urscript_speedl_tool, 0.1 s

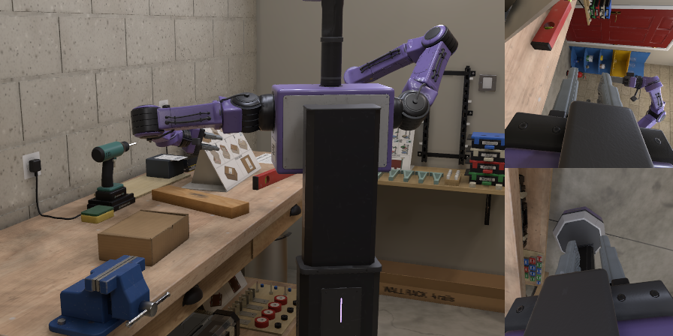R 366 395 2295, 0 100 0, 100 0 7, 30. L -131 412 2288, 82 23 52, 29 -96 -3, 30. Base. Camera 1487, 0 22 98, 100 0 0

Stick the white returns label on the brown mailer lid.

speedl(in_tool([0.000, 0.000, 0.000, 0.00, 0.00, 0.00]), a=5) # right
rq_move(174) # right
speedl(in_tool([0.100, -0.080, -0.097, -0.52, 0.77, -0.67]), a=5) # left
rq_move(174) # left
set_base([0.000, 0.000, 0.00])
